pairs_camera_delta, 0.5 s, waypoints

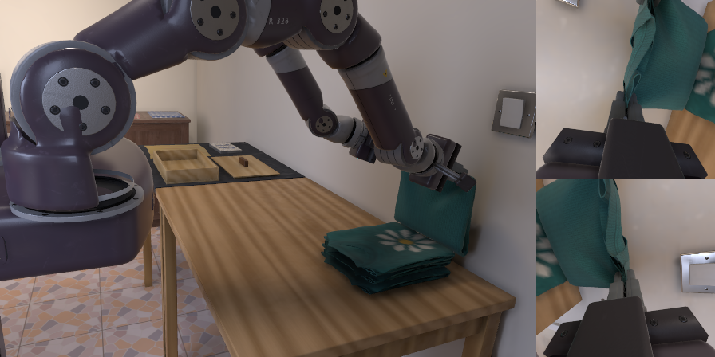R 384 -10 820, 74 20 64, 36 -92 -13, 7. L 320 -57 952, 91 33 24, -37 92 12, 8. Base. Camera 437, 5 -96 -28

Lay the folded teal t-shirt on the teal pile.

R: position x=-124 y=+117 z=-18 rotation rx=+2.2 ry=+1.7 rz=-5.3 grip=-2 | L: position x=-122 y=+117 z=-17 rotation rx=+2.6 ry=+1.6 rz=-5.2 grip=-2 | base forward=+0 left=+0 turn_left=+0.0
